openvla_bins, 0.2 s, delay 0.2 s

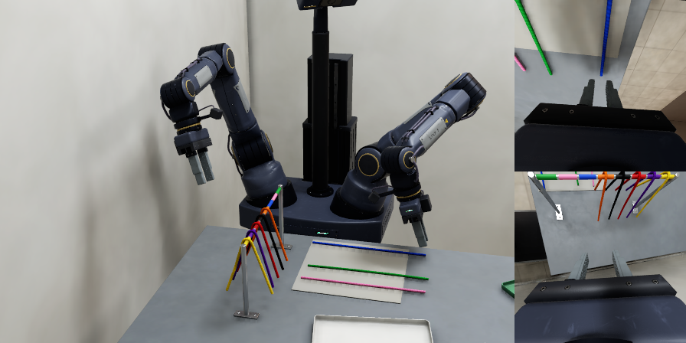R -131 16 1710, 30 95 6, -33 16 -93, 45. L 426 175 1747, 33 92 23, 29 -33 90, 21. Camera 896, -3 -92 -38

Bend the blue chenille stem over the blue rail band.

128 128 128 128 128 128 104 128 139 132 128 128 128 48
